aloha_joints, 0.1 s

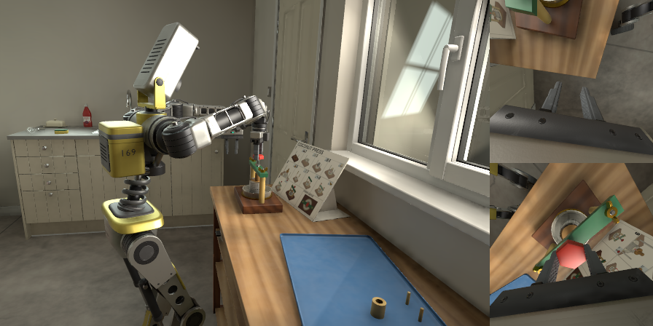R joints 108 -4 -114 50 120 -83 104, 536 21 226, 0 0 -100, 82 58 0, 46. L joints 99 39 -100 71 98 -88 -87, 548 266 201, 0 0 -100, -88 47 0, 36. Torso joints 425. Base. Camera -328 -1094 546, 56 79 -24, 82 -57 3
[1.729, 0.689, -1.741, 1.237, 1.711, -1.543, -1.520, 0.33, 1.879, -0.071, -1.996, 0.881, 2.093, -1.445, 1.807, 0.42, 0.425, 0.000, 0.000, 0.000]

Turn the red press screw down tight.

[1.729, 0.688, -1.741, 1.235, 1.711, -1.543, -1.521, 0.33, 1.900, -0.082, -2.045, 0.880, 2.144, -1.426, 2.301, 0.33, 0.426, 0.000, 0.000, 0.000]
